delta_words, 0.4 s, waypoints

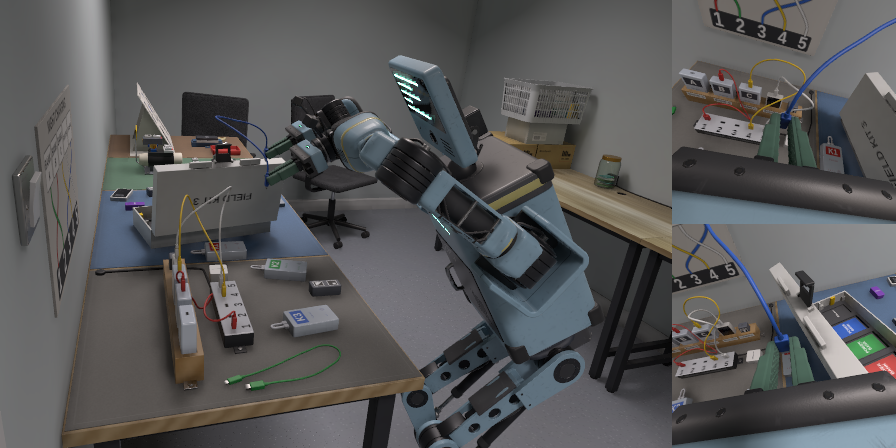R -145 341 1393, -81 50 -30, -34 0 94, 15. L -115 344 1167, -82 49 -30, -35 -1 94, 11. Base. Camera 630, 3 35 93, 100 -9 0

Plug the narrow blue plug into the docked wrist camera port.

R left 10 down 84 near 53 tipnear 4 ccw 1 close 15 L left 86 down 100 near 4 tipaway 1 ccw 1 close 11 B500500500
